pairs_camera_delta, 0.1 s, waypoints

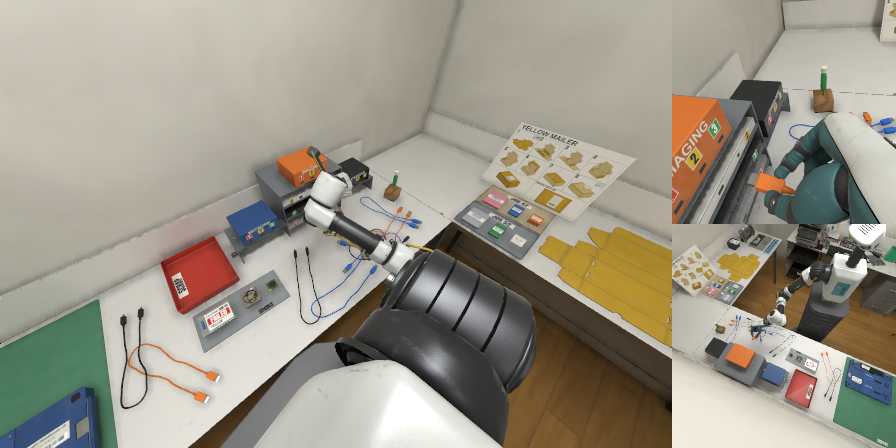R -26 -123 765, -43 11 89, 79 -43 44, 5, tips 15 32 124, 16 59 126, 6 45 63, -10 43 56, -22 42 51. Base. Head -50 48. Camera 748, 0 -67 -75

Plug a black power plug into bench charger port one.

position x=-5 y=+37 z=+69 rotation rx=+0.1 ry=+0.0 rz=+0.0 grip=-5 thumb thumb_x=+1 thumb_y=+13 thumb_z=-3 index index_x=+2 index_y=-12 index_z=-4 middle middle_x=+0 middle_y=+0 middle_z=+0 ring ring_x=+0 ring_y=-1 ring_z=+1 little little_x=+1 little_y=-1 little_z=+1 | base forward=+0 left=+0 turn_left=+0.0 | head pan=+0.2 tilt=+0.0
